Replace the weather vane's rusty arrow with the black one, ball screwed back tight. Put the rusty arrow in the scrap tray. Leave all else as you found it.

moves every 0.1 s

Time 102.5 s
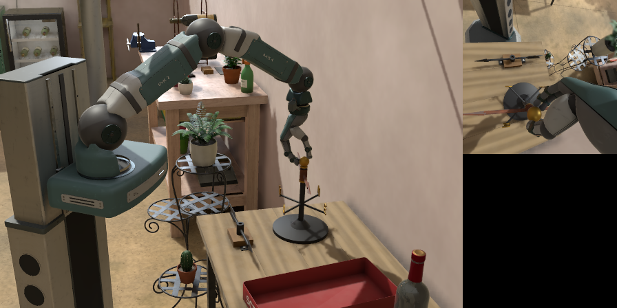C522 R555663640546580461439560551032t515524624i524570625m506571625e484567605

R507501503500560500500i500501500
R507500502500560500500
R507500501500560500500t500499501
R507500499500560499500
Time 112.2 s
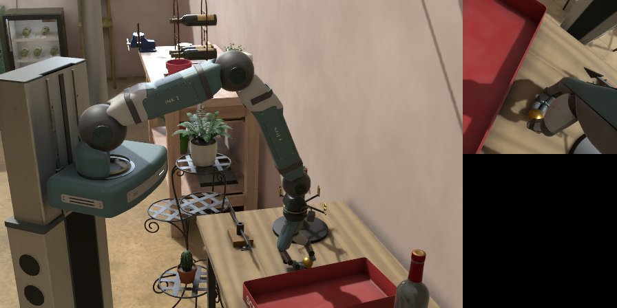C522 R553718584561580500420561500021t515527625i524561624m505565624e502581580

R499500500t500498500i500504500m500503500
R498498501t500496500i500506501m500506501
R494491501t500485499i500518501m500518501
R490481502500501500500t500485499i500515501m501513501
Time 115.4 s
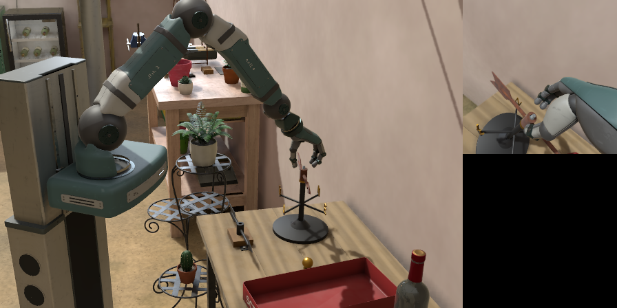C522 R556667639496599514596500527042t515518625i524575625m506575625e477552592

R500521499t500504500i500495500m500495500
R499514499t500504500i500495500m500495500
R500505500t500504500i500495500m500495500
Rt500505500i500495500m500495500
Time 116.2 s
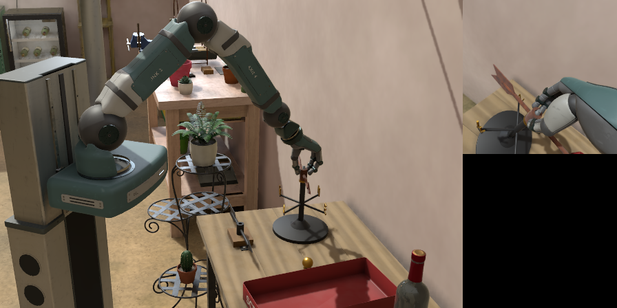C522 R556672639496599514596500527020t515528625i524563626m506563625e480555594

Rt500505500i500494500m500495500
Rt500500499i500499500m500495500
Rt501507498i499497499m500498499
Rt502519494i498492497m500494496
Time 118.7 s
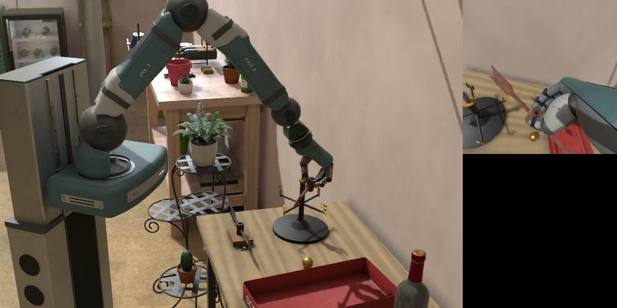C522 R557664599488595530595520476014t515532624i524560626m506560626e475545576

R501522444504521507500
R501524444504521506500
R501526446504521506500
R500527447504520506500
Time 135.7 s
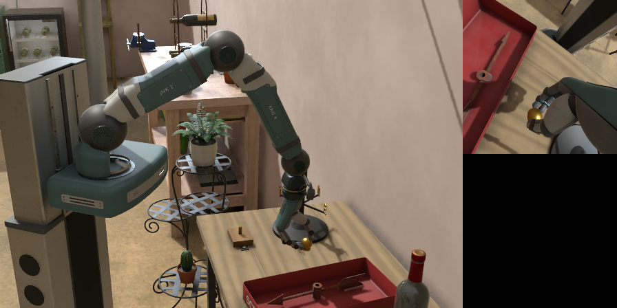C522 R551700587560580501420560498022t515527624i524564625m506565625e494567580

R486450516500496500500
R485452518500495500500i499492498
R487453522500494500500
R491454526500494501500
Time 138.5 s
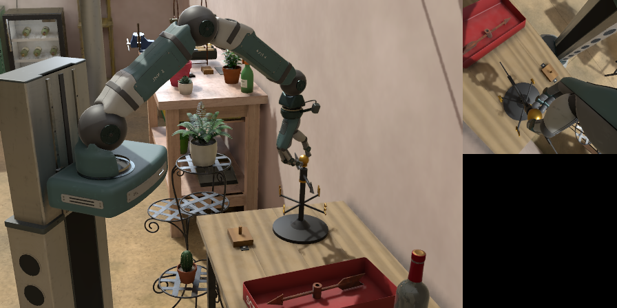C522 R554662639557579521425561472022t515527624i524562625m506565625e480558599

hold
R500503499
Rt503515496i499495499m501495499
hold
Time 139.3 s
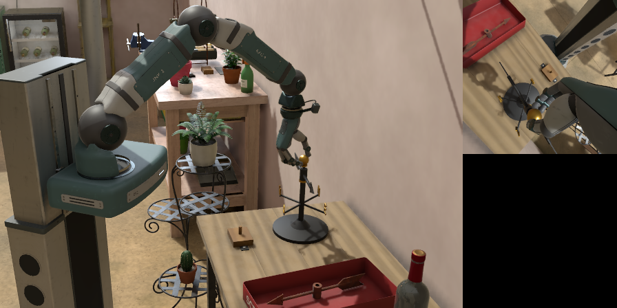C522 R554662639557580521425561472022t516527624i524562626m507565625e479558599

R501496500
R500496499
hold
hold
hold
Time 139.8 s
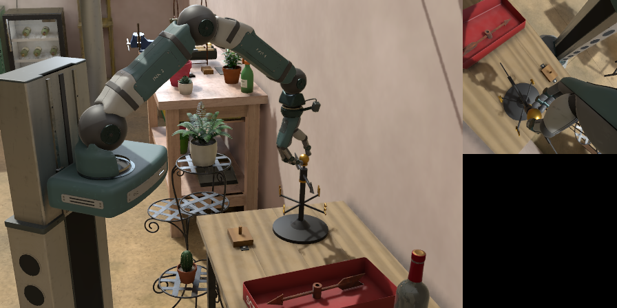C522 R554661639557580521425560472022t516527624i524563626m507565626e479557599

R500500501500500501500
R500502502
R499503502
R499504501
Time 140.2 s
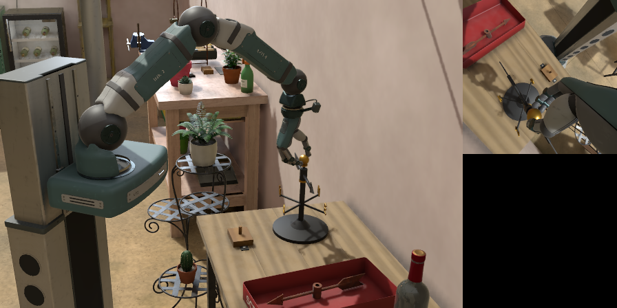C522 R554662639556580521425560472022t516527624i524563626m507565626e480558600

R499503500
R500504499
R500505499
hold
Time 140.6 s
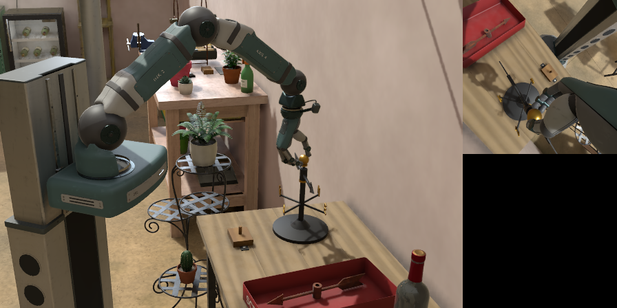C522 R554662639556580521425560472022t516526624i524562625m507564625e480558600

hold
hold
R500501499
R500499499
R501498499
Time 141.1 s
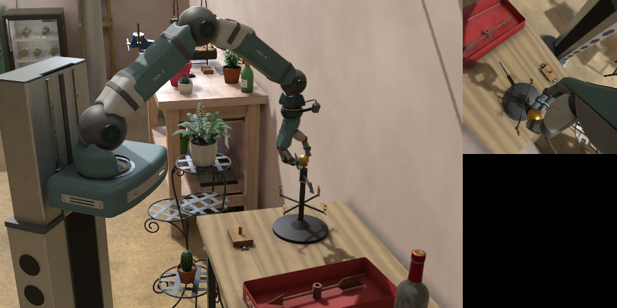C522 R554662639556580521425560472022t516526624i524562626m507564625e480558600

R500496499500500500500
hold
hold
hold
hold
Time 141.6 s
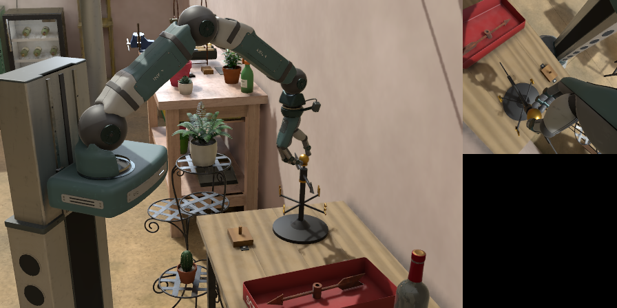C522 R554661639556580521425560472022t516527624i524563626m507565626e479558599

R500500498
R500501498
R500502498
R500503499
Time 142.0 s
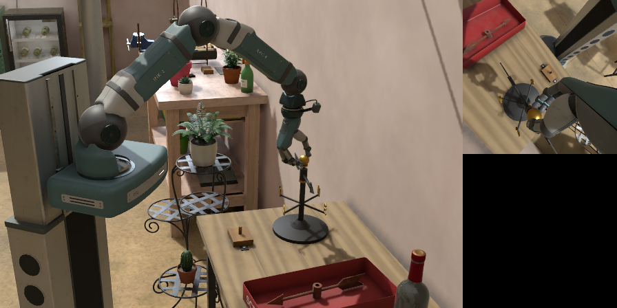C522 R554662638556580521425560472022t516527624i524563626m507565626e480558599

R500503499
R500503500
R500502500
Rt500513497i498493498m499494497
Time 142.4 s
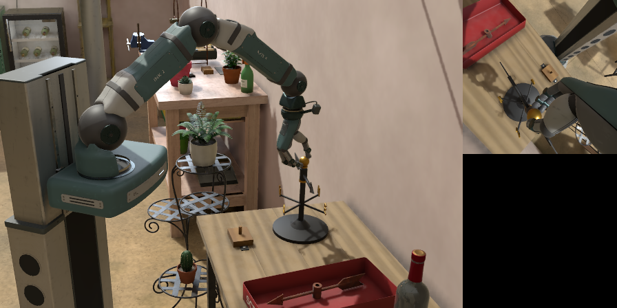C522 R554663638556580521425560472021t517527624i524563626m507565626e480558599

hold
hold
R499501503500521500500
R499501506500543500500
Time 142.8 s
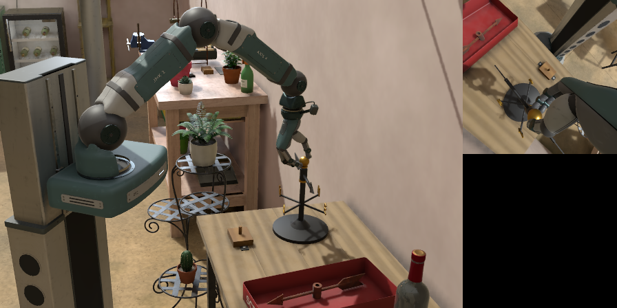C522 R554663638559580510421560487021t515527624i523562626m506565625e480559600

R500501509500556500500
R502501509500559500500
R504501509500560500500
R506501508500560500500
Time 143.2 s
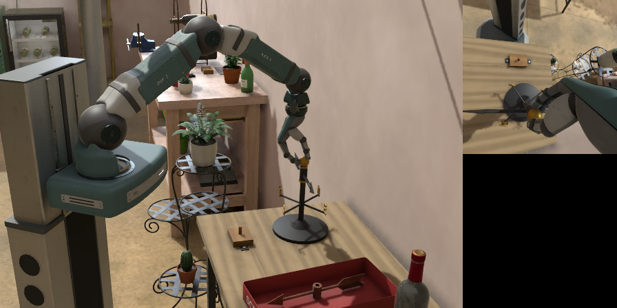C522 R554663640547580463437560549021t516527624i524562626m506565625e483565604

R508501507500561499500
R510501505500561499500
R511500503500561499500
R511501500500561499500
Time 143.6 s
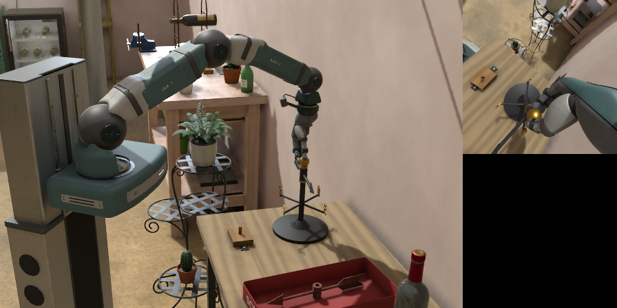C522 R555663641502580440496560580021t517527624i524563626m506565625e488573606

R511501498500561499500
R510501496500560500500
R510501494500560500500
R508501492500561499500
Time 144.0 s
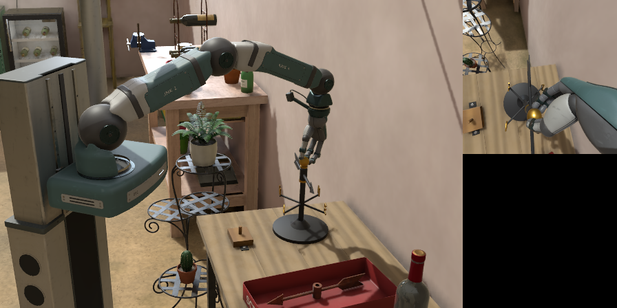C522 R557663641461579454551561561021t517527624i524563626m506565625e492578604

R507501490500561499500
R505500489500561500500
R503501489500561500500
R500501489500561500500
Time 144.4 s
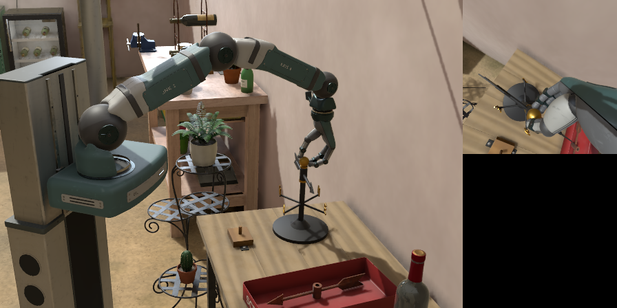C522 R558663640440580500580560500021t517527624i524563626m506564625e492574599

R498501489500561500500t498513496
R496500489500561500500
R494500491500561500500
R492500492500561500500
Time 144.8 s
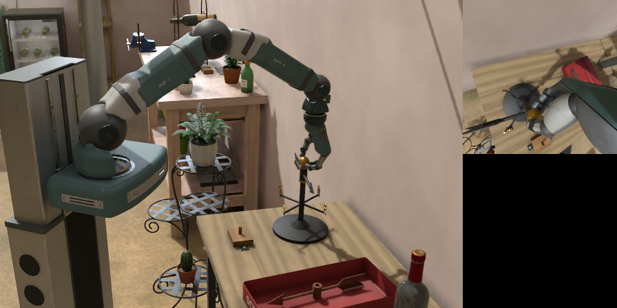C522 R558663638466580550545560434021t516527624i524562626m506564624e488565595

R491500494500561500500
R491500496500560500500
R490500498500560501500
R490500501500559501500
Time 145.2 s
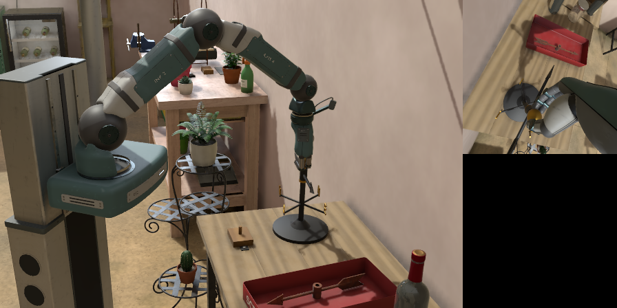C522 R556663637515580558480560423021t516527624i523562626m506564624e483559595

R491500503500558501500i499494498m500496499
R493500504500552500500
R496500503500533500500
hold
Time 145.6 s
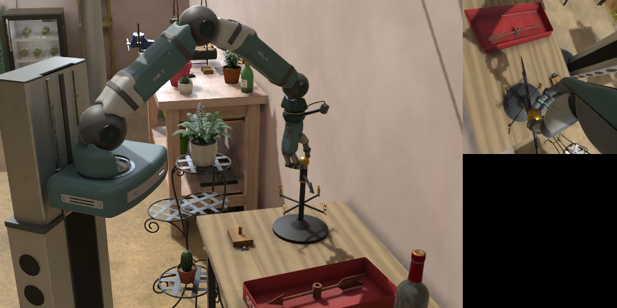C522 R555663638546580540440560448021t515527624i524562626m506564625e480558597

hold
hold
R500501500500499500500t500507498i500497499m500498499
R500501500500497500500t500499500i500499500m500499500
R500501500500496500500t500498500i500502500m500502500
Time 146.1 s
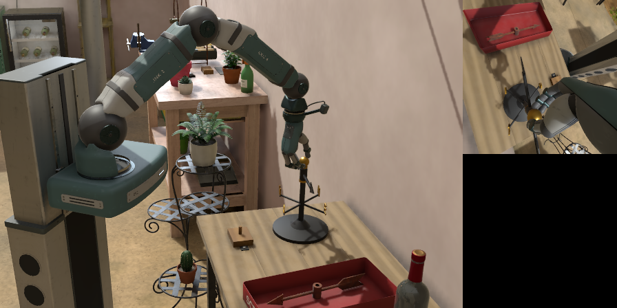C522 R555663638545580540441560447022t516526624i524562626m506564625e480558597

R501500500500493500500t500496500i500504500m500505500
R503500499500477500500t499496500i500505500m500505500
R505500498500459500500
R506500497500447500500t499500500i499505500
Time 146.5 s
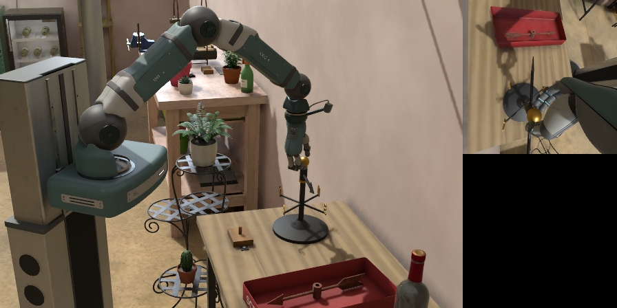C522 R555664638530580552460560431032t515522624i524567626m506569625e481558596

R507500498500443500500t500501500i500504500m500501500
R508500500500441500500
R508500501500440500500
R507500503500440500500
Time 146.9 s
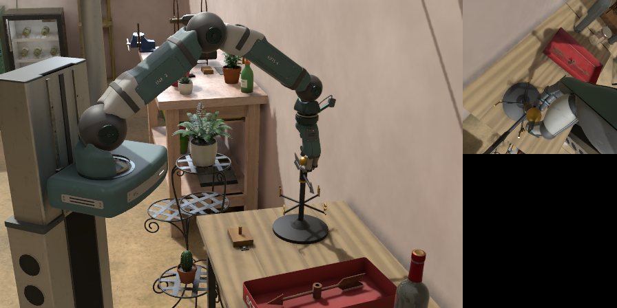C522 R556664638481580557524560424033t515522624i524571626m506570625e486562595

R506500504500440500500
R505500506500440500500
R504500507501440500500
R502500507501440499500
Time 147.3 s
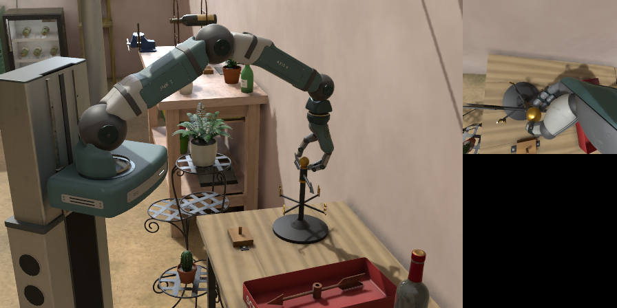C522 R557664639444580523573561468033t515523624i524571626m506570625e490570597

R500500507501440500500
R499500507500440500500
R497501507500440500500
R496500507500440500500
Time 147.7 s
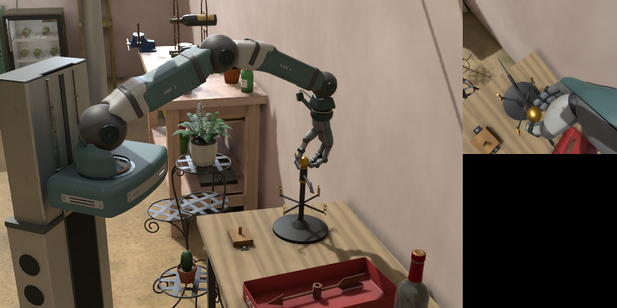C522 R557664640443580479575560527033t515523624i524571626m506570625e492576601

R495499505500441500500
R494500504500441500500
R493500502500441500500
R492500501500440500500
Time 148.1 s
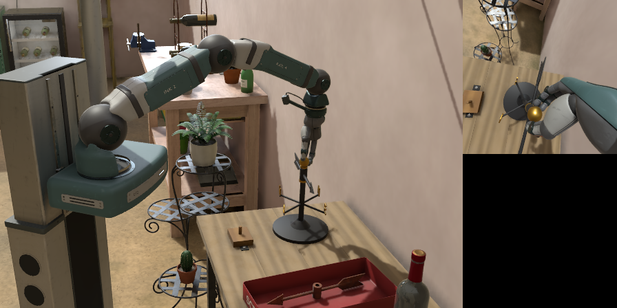C522 R556664640484580442522560577033t515523624i524571626m506570625e490576604

R493500500500439500500
R493500498500440500500
R493500497500440500500
R494499495500441500500
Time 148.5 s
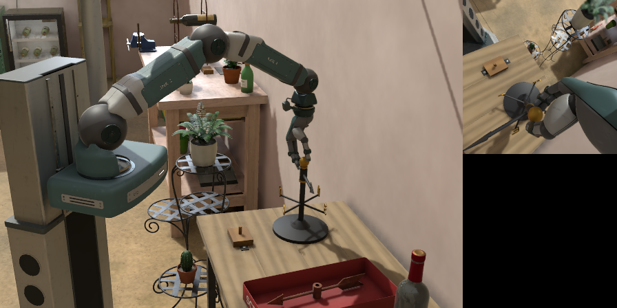C522 R555664640533580450456560567033t515523624i524571626m506570625e485569605

R496499494500440500500
R497500493500440500500
R498500493500441500500
R500500493500443501500
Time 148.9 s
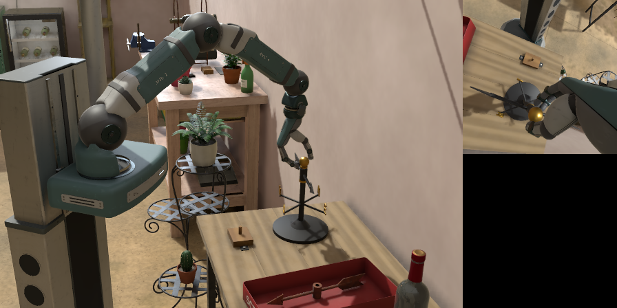C522 R555664639560580492421561511033t515523624i524571626m506570625e481562602

R501500494500449501500
R501500496500468500500
R500500499500488500500
R500499500500498500500
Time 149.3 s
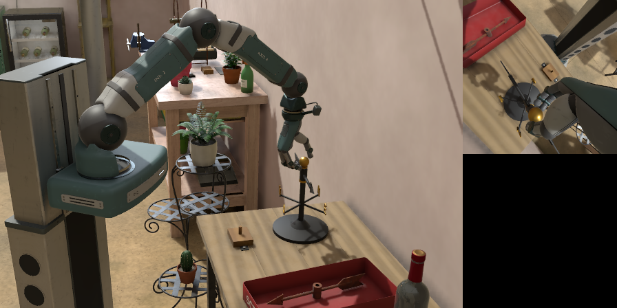C522 R555664639557580521425560473033t515523624i524571626m506570625e481559600

hold
Rt500505500i500494499m500496500
R500500500500502500500
R500500500500503500500i500495500m500496500
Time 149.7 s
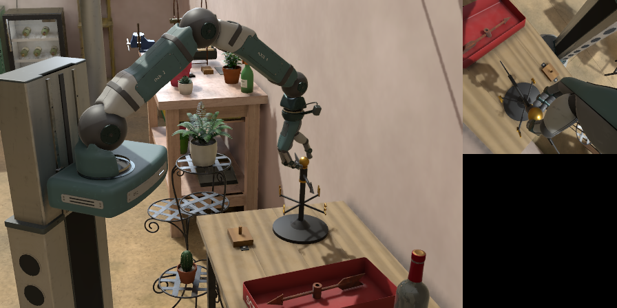C522 R555664639557580520425560473026t515526624i524567625m506568625e481559600

R500500501500503500500t500501500i500496500m500501500
R500500501500507500500t500501500i500501500m501500500
R500500503500523500500t500506499i499499499m500498499
R500500506500541500500t500507498i499498499m500497499
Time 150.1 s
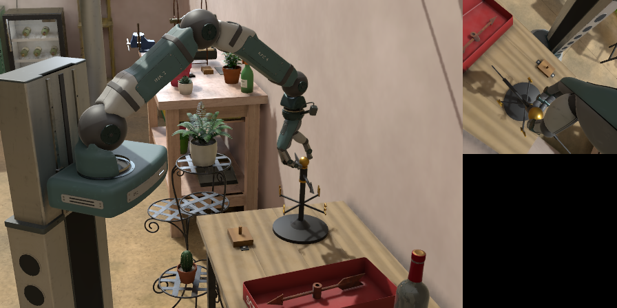C522 R555664639560580507421560491025t515528624i524567625m507568625e481560601

R500500507500553500500
R501500507500558500500t500506499i499496499m500495499
R503500507500560500500t500507499i499495499
R505500507500560500500
